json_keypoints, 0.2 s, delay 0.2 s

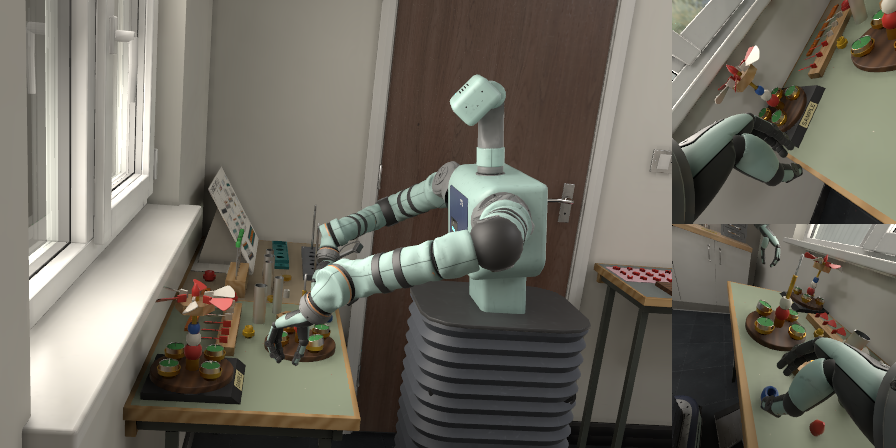R 390 -115 52, -30 29 -91, 69 72 0, 40, tips 12 13 105, 20 66 105, 5 65 105. L 499 376 113, 0 0 -100, -91 43 0, 19, tips 13 -24 105, 20 -55 105, 5 -55 105. Base. Camera 532 1634 689, -8 -97 -23, -99 6 9
{"right": {"points": [426.1, -149.8, 161.2, 369.4, -136.1, 52.2, 410.7, -93.1, 52.4], "thumb": [12.2, 13.0, 104.5], "index": [19.7, 65.5, 105.2], "middle": [5.2, 64.9, 104.8]}, "left": {"points": [499.0, 375.9, 233.3, 481.8, 384.7, 113.3, 516.9, 368.2, 113.4], "thumb": [12.8, -23.8, 104.8], "index": [19.8, -55.3, 105.4], "middle": [5.5, -54.9, 105.2]}, "base": [0.0, 0.0, 0.000]}

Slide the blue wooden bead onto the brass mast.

{"right": {"points": [427.2, -148.7, 152.6, 370.4, -134.6, 43.8, 410.9, -92.5, 43.8], "thumb": [12.2, 14.5, 104.5], "index": [19.7, 64.1, 105.2], "middle": [5.2, 63.9, 104.8]}, "left": {"points": [498.8, 376.2, 233.4, 481.5, 384.9, 113.4, 516.7, 368.3, 113.4], "thumb": [13.0, -23.7, 104.8], "index": [19.8, -55.5, 105.6], "middle": [5.5, -55.1, 105.5]}, "base": [0.0, -0.1, 0.000]}
